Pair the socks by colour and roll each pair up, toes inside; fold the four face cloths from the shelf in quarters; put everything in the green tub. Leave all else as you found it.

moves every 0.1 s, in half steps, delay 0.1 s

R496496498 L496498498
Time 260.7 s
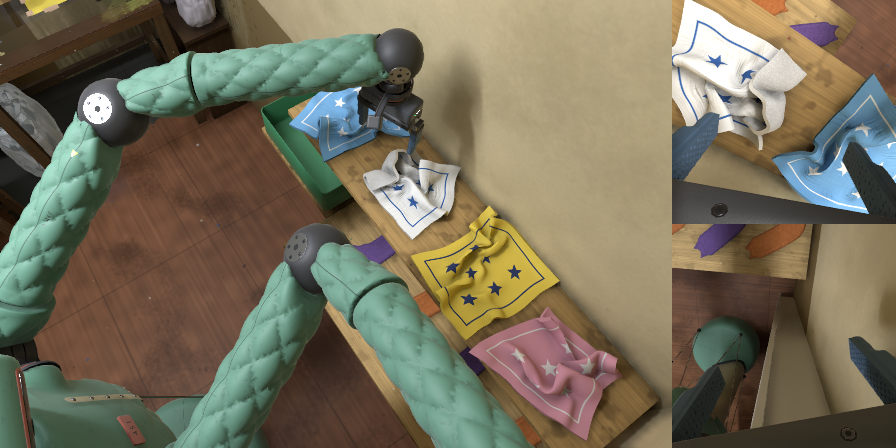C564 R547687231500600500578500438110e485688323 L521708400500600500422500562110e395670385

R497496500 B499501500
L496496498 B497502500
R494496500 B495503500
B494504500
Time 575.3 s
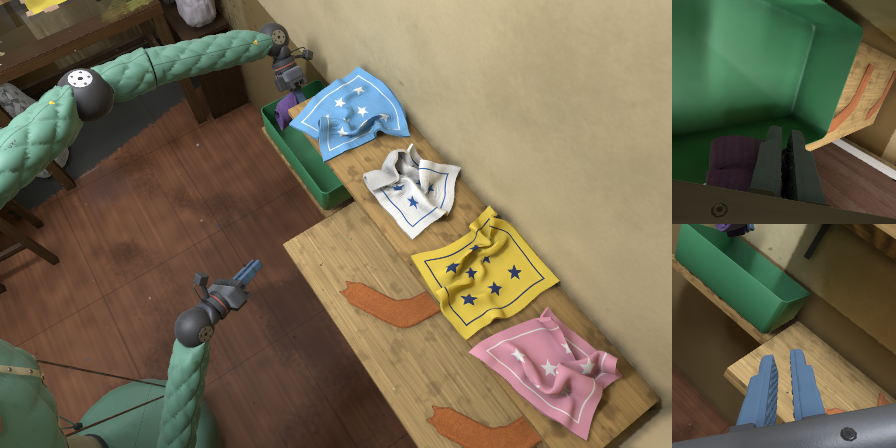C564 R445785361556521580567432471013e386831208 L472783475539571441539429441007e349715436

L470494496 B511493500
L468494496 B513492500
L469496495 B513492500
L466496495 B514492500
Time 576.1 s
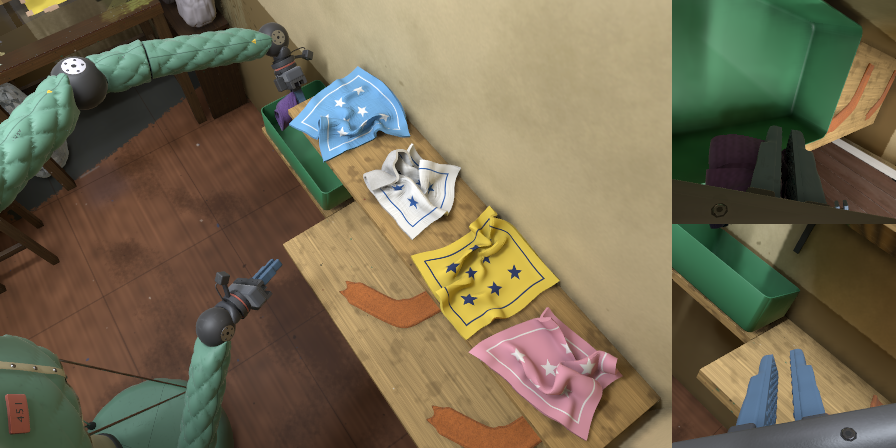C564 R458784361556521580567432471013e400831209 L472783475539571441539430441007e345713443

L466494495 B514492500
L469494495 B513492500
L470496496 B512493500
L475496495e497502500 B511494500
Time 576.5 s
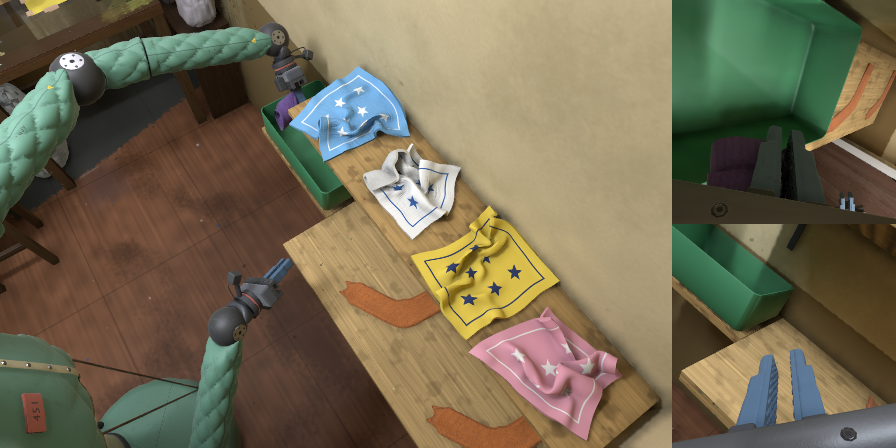C564 R464785362556521580567432471013e405831209 L472783475539571441539430441007e344713445

L476494497 B510494500
L480494496 B508495500
L482496494 B507496500
L485496495 B506496500
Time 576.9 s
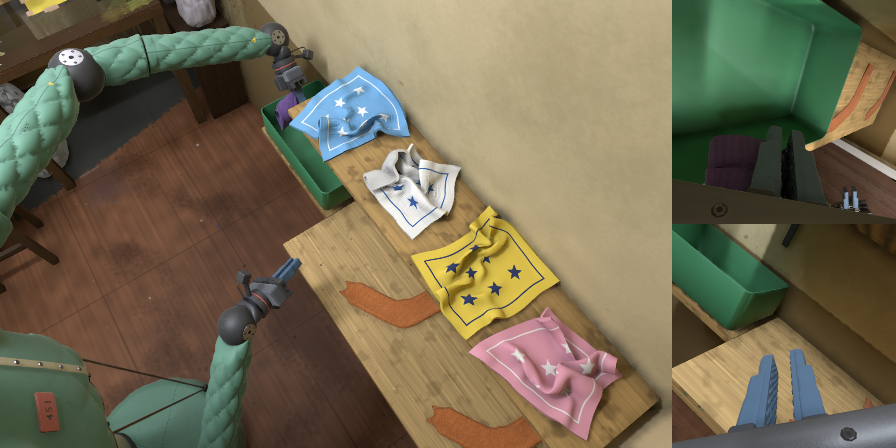C564 R469785362556521580567432471013e411831209 L473783475539571441539429441007e343711447

L490496498 B504497500
hold
L497494497
hold
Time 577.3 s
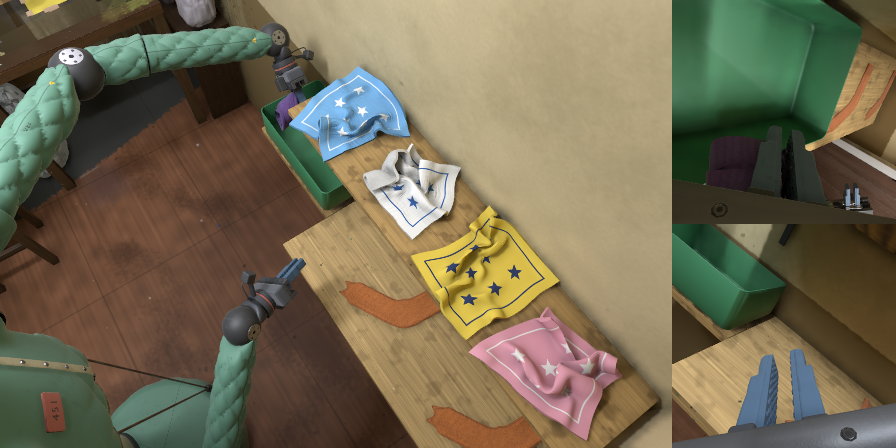C564 R471785362556521580567432471013e412831209 L473783475538571441539430441007e343711447

hold
hold
hold
hold
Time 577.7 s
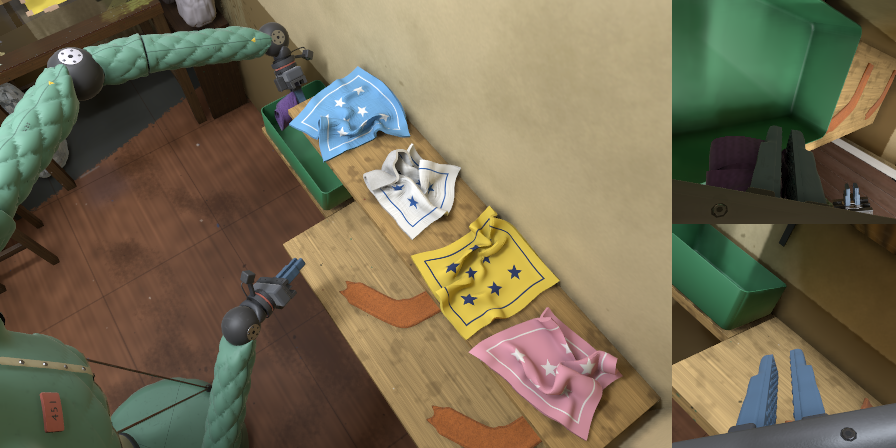C564 R471784362556521580567432471013e412831209 L472783475539571441539429441007e343711447

hold
hold
L497494497
hold
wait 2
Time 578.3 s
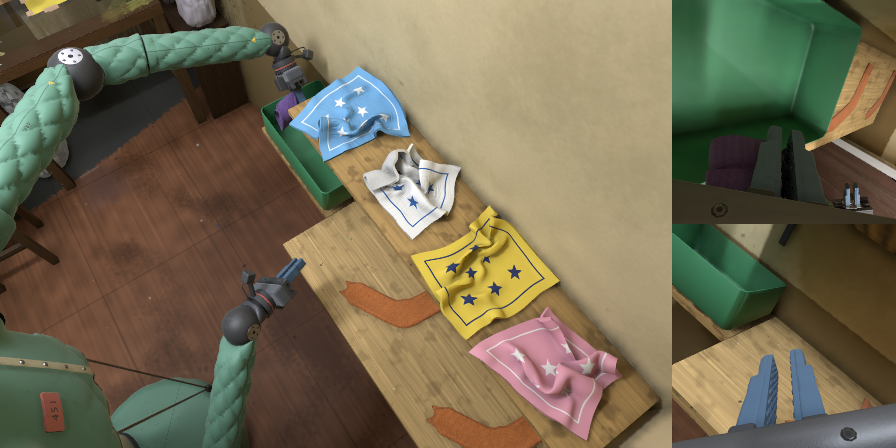C564 R471785362556521580567432471013e412831209 L472783475539571441539429441007e343711447

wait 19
L505500493
L511506488
L521516482
L527522479
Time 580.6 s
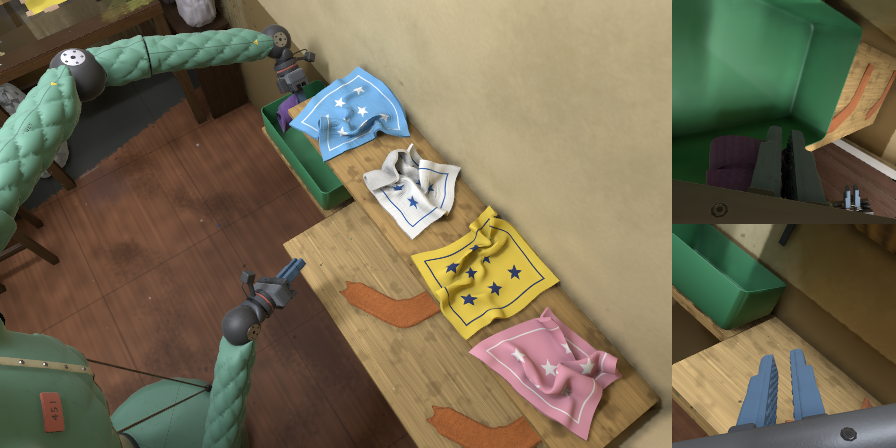C564 R471784362556521580567432471013e412831209 L475785473538571441539429441007e345712447

L533528471
L535530467
L532530464
L531526463
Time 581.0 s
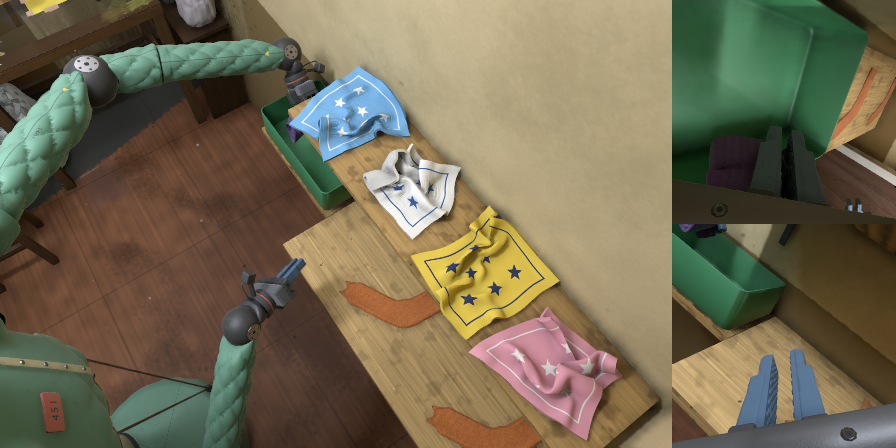C564 R471785362556521580567432471013e412831209 L481791468538571441539429441007e350715445

L528524462
L526522459
L527522455
L530520453
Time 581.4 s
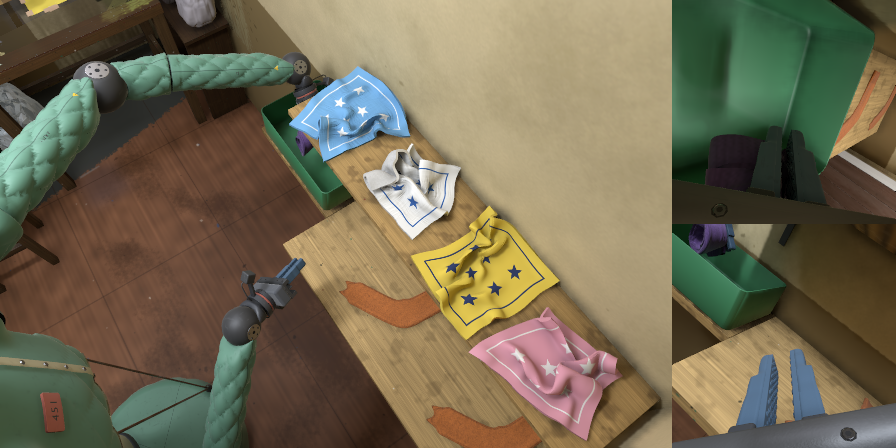C564 R471785362556521580567432471013e412831209 L487797461538571441539429441007e355719444

L532520451
L532522448e541516483
L531522450
L529520454
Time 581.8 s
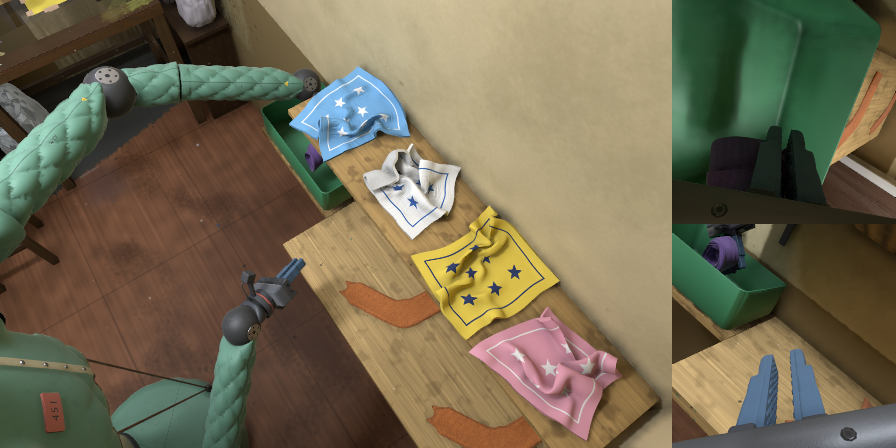C564 R471785362556521580567432471013e412831209 L494802451538571441539430441007e359721442

L526520457
L523518462
L519518467
L515516474
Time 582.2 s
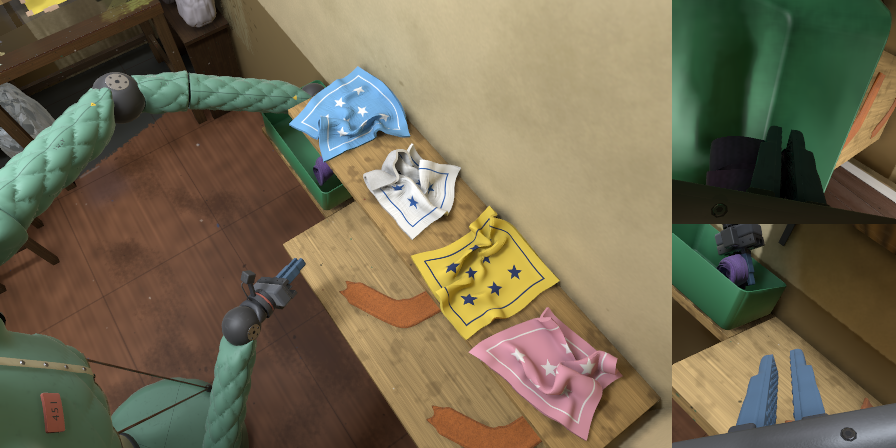C564 R471785362556521580567432471013e412831209 L500807442538571441539429441007e364723440

L511516480
L508516485
L505516488
L504514489
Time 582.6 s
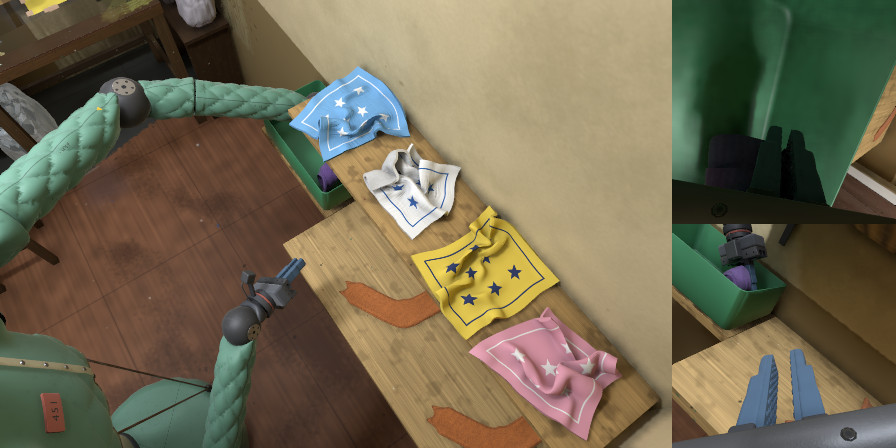C564 R471785362556521580567432471013e412831209 L502812439538571441539429441007e367726438

L502512490
L502512493
L500512497
L497512500
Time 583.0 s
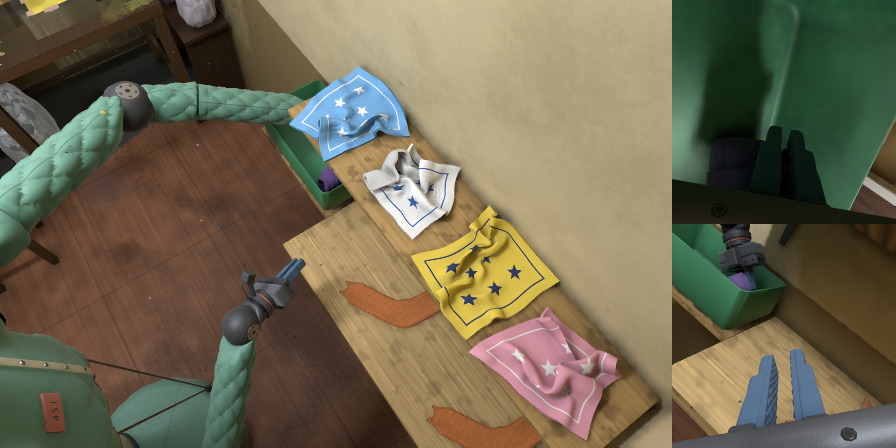C564 R471785362556521580567432471013e412831209 L503815438538571441539429441007e368728437

L494512505
L491512508
L491512511
L489512512
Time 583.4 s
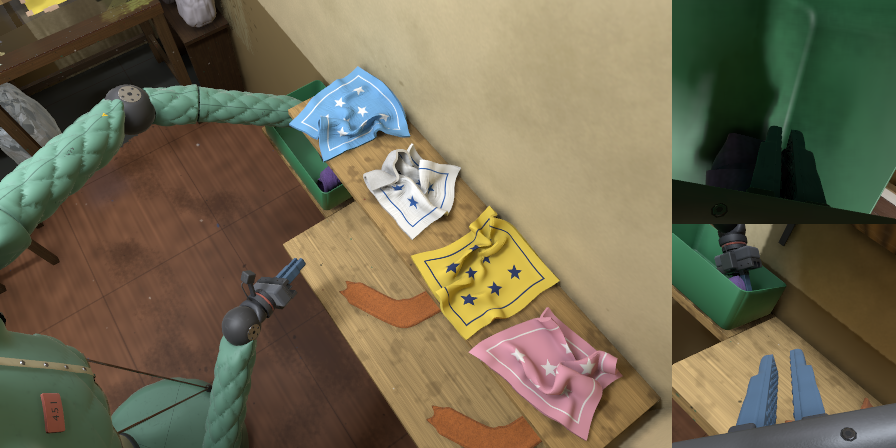C564 R471785362556521580567432471013e412831209 L502819440538571441539429441007e368730437

L491508511
L491506511
L492504507
L494502502
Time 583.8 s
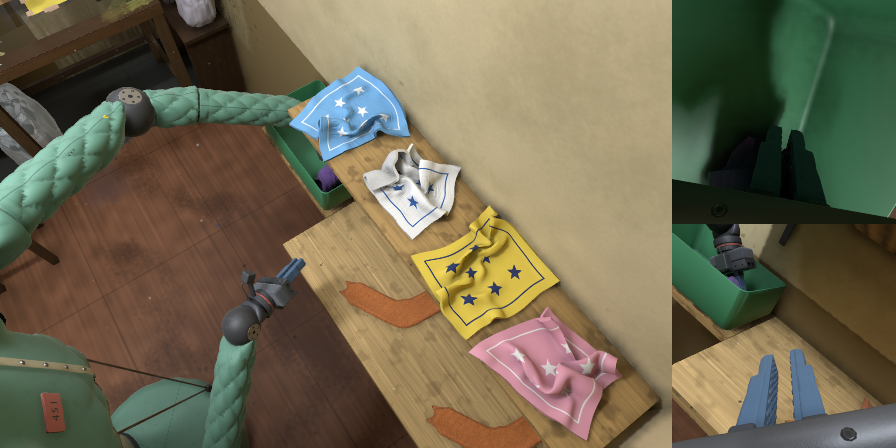C564 R471785362556521580567432471013e412831209 L500822443539571441539429441007e368732436

hold
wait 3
L499496498
L496496498
hold
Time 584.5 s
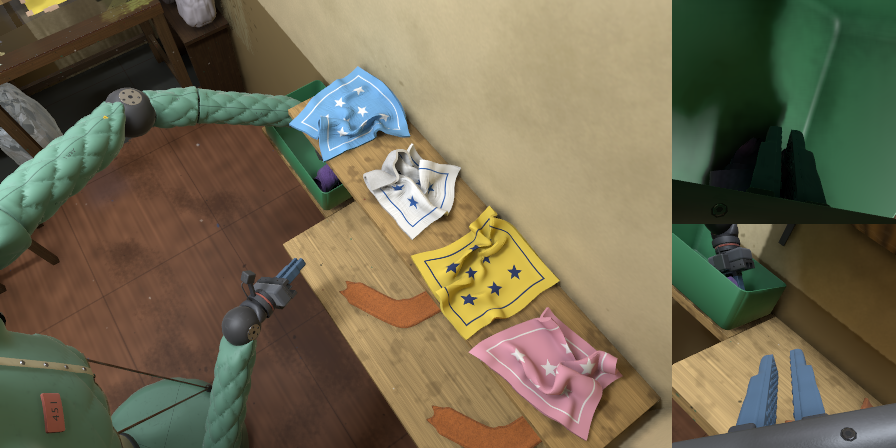C564 R471785362556521580567432471013e412831209 L500822443539571441539429441007e368732436

hold
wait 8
L500494497500500500510
L500494497500500500503
L500492494500500500512
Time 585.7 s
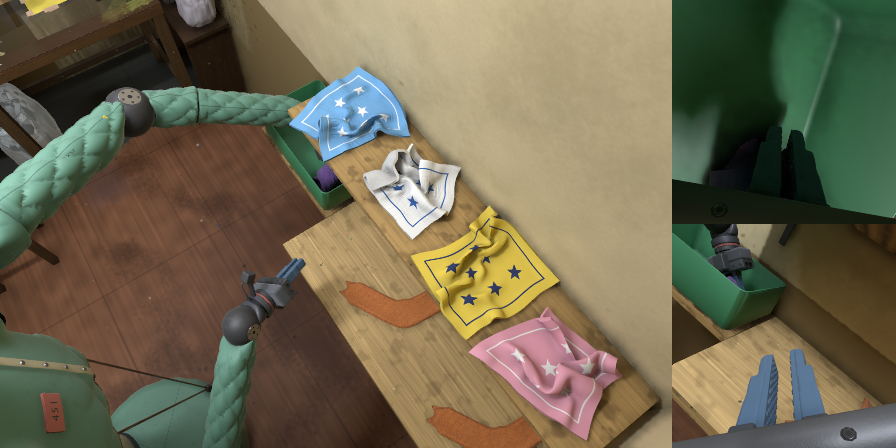C564 R471785362556521580567432471013e412831209 L499822443538571441539429441010e368732436

L502492493
L503490492500500500519
L503488492
L502490490502500499512
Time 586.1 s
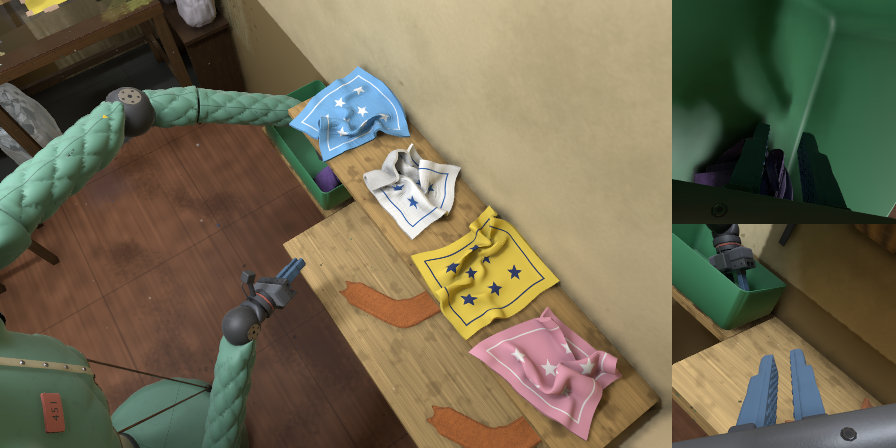C564 R471784362556521580567432471013e412831209 L500821442539571441539429441028e368732437

L504486489
L504490489500500500512
L506486489
L505490490501500502513
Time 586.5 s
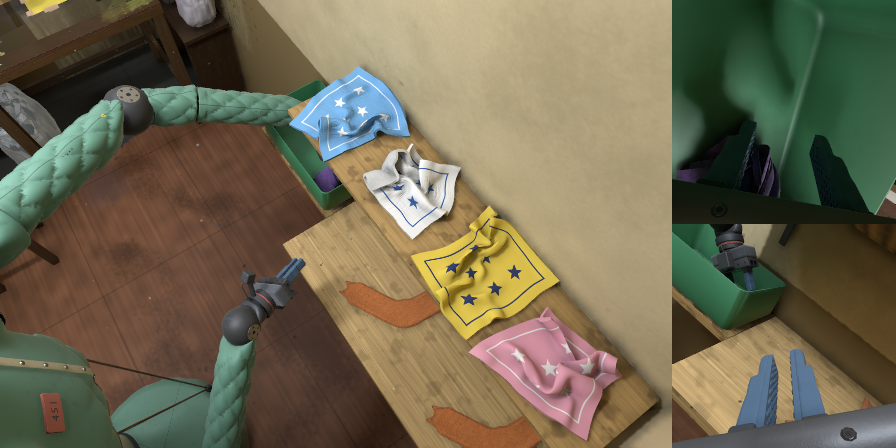C564 R471784362556521580567432471013e412831209 L501819441539571441539429441052e367731437

L506484489
L502490490
L502488496
L497490505
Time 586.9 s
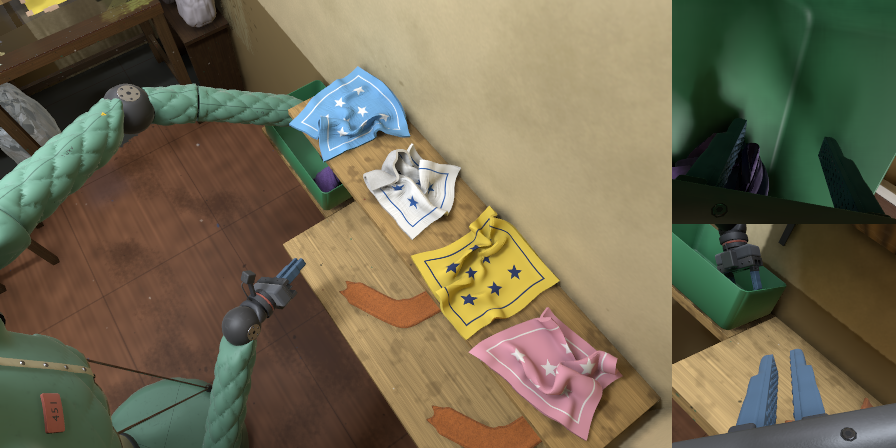C564 R471785362556521580567432471013e412831209 L502817439538571441540430441065e368730437

L494492511
L492492515
L490490516e515502493
L487488519
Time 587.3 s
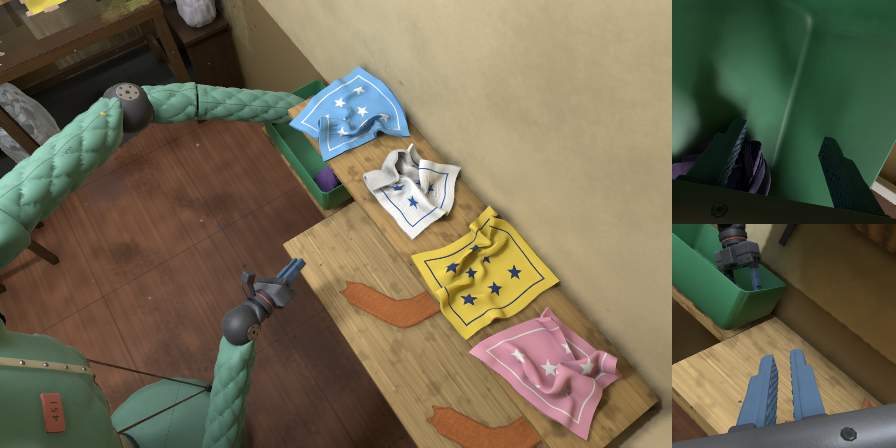C564 R471784362556521580567432471013e412831209 L501816441538571441539430441065e367729437

L484484522
L483478523
L483470523
L481466524
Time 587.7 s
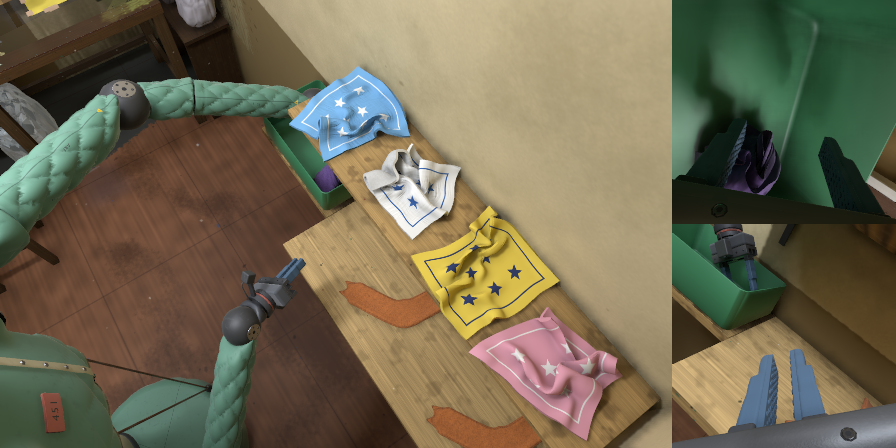C564 R471785362556521580567432471013e412831209 L498814446538571441539430441065e366727439

L478460524
L475456527
L472452529
L471452528
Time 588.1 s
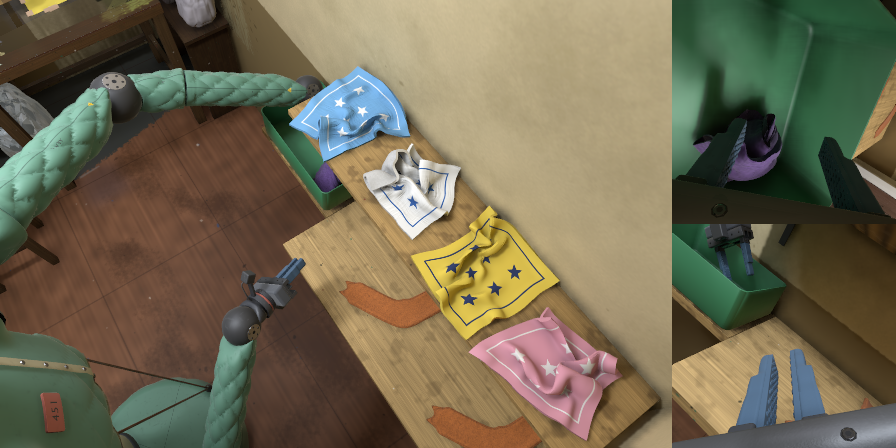C564 R471785362556521580567432471013e412831209 L493805453539571441540430441065e360722442

L470452529
L471456528
L474462522
L479468515
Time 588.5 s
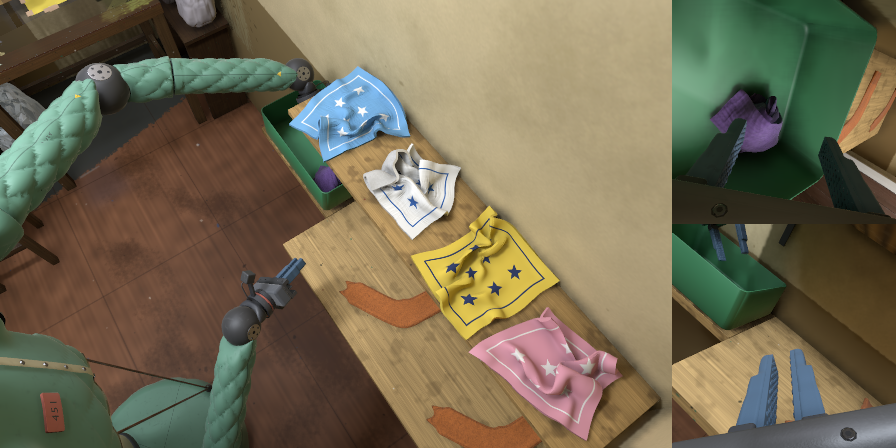C564 R471784362556521580567432471013e412831209 L487796460538571441540430441065e354718444

L487478509
L491486505
hold
hold
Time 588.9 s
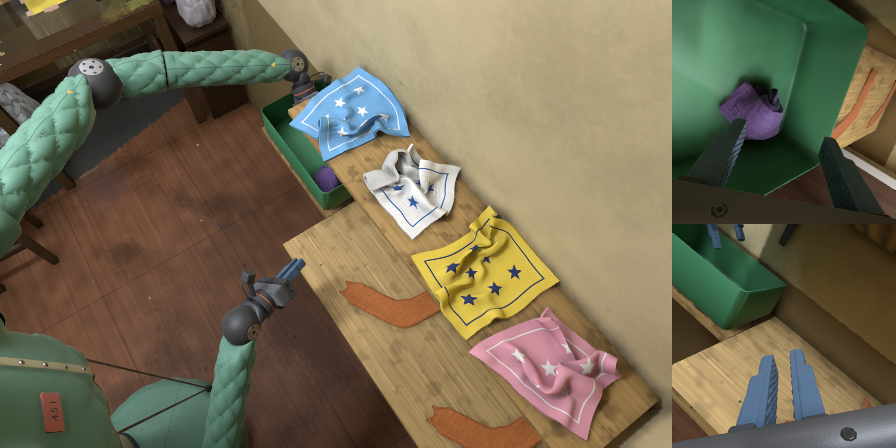C564 R471785362556521580567432471013e412831209 L485793462538571441539430441065e352717445

L497496497
hold
hold
R495500497499500498504 L491488502
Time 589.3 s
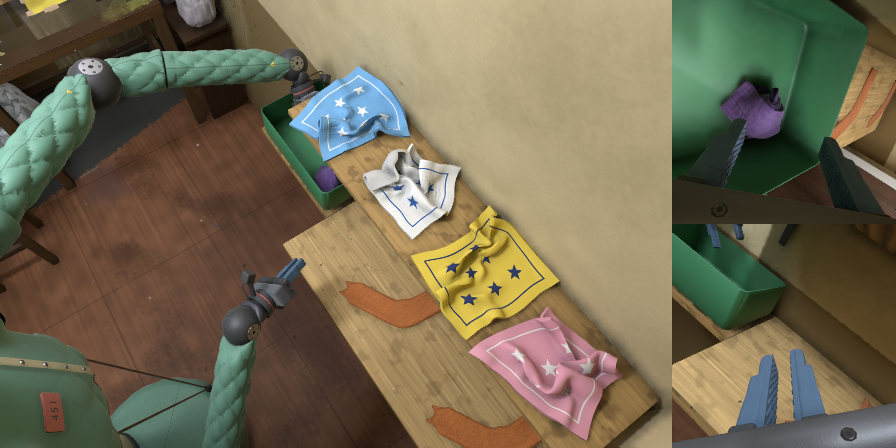C564 R471785362556521580567432471013e412831209 L485793462538571441539430441065e352717445

R490504495499498496509 L481478509500500500503
R485508492498498491500 L468466517503500500500e491484505
R481512490495496488505 L456460522504500502504
R474518488494496487500 L449454523
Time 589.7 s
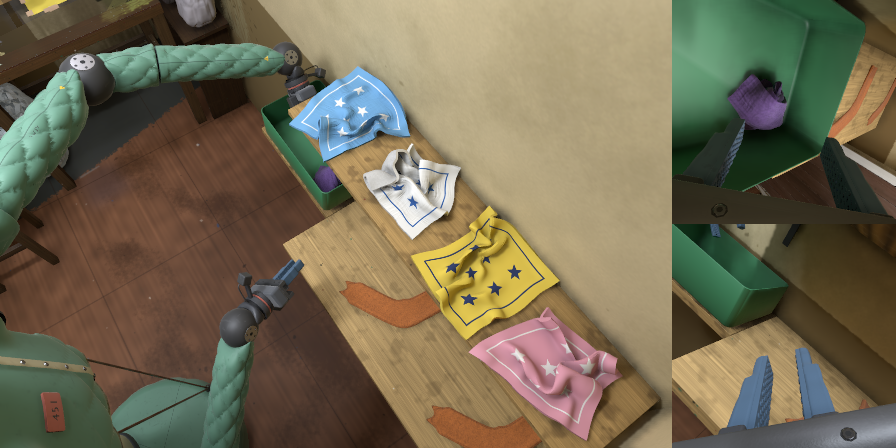C564 R469786361556520580564428473027e411831207 L480789465538572442540430440069e348714446

R470522489493494482504 L446458520503500503500
R467526489492494478500 L449466512504500502500
R467528489492494478505 L456476501505500503500
R463534487490494477500e501496470 L459486486504500505503
